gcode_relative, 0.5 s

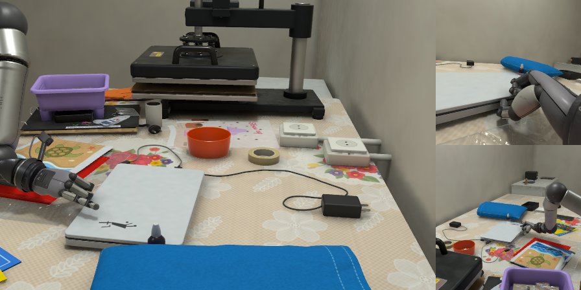R 322 -592 25, 74 -30 -60, -6 -92 39, 1, tips 11 21 92, 17 32 57, 6 37 62, -15 122 82. Camera 5 -1340 430, 59 72 -35, 78 -63 2

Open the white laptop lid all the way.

G91 G1 X1.8 Y0.4 Z2.5 A-9.5 B8.3 C3.3 S0.0
